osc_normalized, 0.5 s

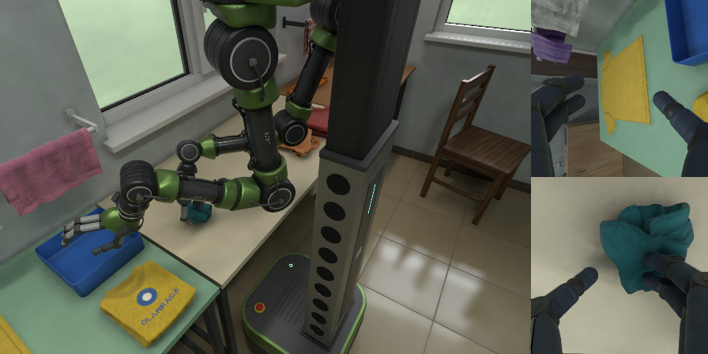R 340 224 202, 4 -10 -99, 33 -94 11, 46, tips 0 -31 146, 12 33 147, -12 30 147. L 333 562 387, 57 69 -44, -14 -45 -88, 70, tips 0 44 146, 12 -44 147, -12 -43 147. Base. Camera -326 715 979, 46 -64 -62, -82 -57 -3

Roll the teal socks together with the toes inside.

[0.001, -0.007, 0.135, 0.116, 0.045, -0.001, 0.28, 0.000, 0.000, 0.000, 0.000, -0.009, -0.002, 0.000, 0.000, 0.000, 0.000, 0.000, 0.000, 0.000, 0.000, 0.000, -0.11, 0.000, 0.000, 0.000, 0.000, 0.000, 0.000, 0.000, 0.000, 0.000, 0.000, 0.000, 0.000]
